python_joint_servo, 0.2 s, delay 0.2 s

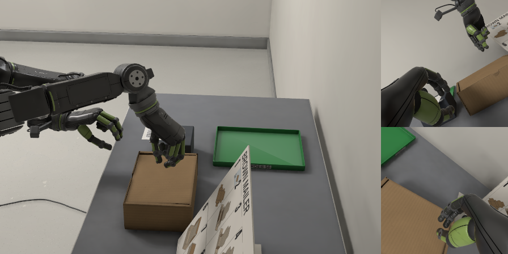R joints 117 19 -112 60 -81 73 -135, 637 -141 1006, -17 2 -99, 98 -11 -17, 8, tips 15 36 124, 23 62 126, 6 57 125, -10 40 66, -22 39 60. L joints 65 34 -84 137 -18 -93 86, 472 48 945, 76 -15 -64, -64 1 -77, 27, tips 15 -27 124, 24 -68 125, 6 -69 125, -10 -40 66, -22 -39 59. Torso joints 307. Base. Camera 785 -1347 1723, -6 89 -46, 100 7 1
right.servo_j([2.037, 0.336, -1.955, 1.042, -1.415, 1.266, -2.360])
right.gripper.move(0.008)
right.move_thumb(0.015, 0.036, 0.124)
right.move_index(0.023, 0.062, 0.126)
right.move_middle(0.006, 0.057, 0.125)
right.move_ring(-0.010, 0.040, 0.066)
right.move_little(-0.022, 0.039, 0.060)
left.servo_j([1.134, 0.598, -1.469, 2.387, -0.320, -1.625, 1.503])
left.gripper.move(0.027)
left.move_thumb(0.015, -0.027, 0.124)
left.move_index(0.024, -0.068, 0.125)
left.move_middle(0.006, -0.069, 0.125)
left.move_ring(-0.010, -0.040, 0.066)
left.move_little(-0.022, -0.039, 0.059)
torso.move(0.307)
base.move(0.000, 0.000, 0.000)

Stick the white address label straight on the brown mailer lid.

right.servo_j([1.924, 0.131, -1.935, 0.628, -1.369, 1.316, -2.527])
right.move_thumb(0.015, 0.035, 0.124)
right.move_index(0.023, 0.058, 0.126)
right.move_middle(0.006, 0.059, 0.125)
right.move_ring(-0.010, 0.040, 0.065)
right.move_little(-0.021, 0.040, 0.060)
left.servo_j([1.173, 0.802, -1.419, 2.362, -0.198, -1.498, 1.484])
left.gripper.move(0.030)
left.move_thumb(0.015, -0.025, 0.124)
left.move_index(0.024, -0.069, 0.125)
left.move_middle(0.006, -0.069, 0.126)
left.move_ring(-0.010, -0.040, 0.067)
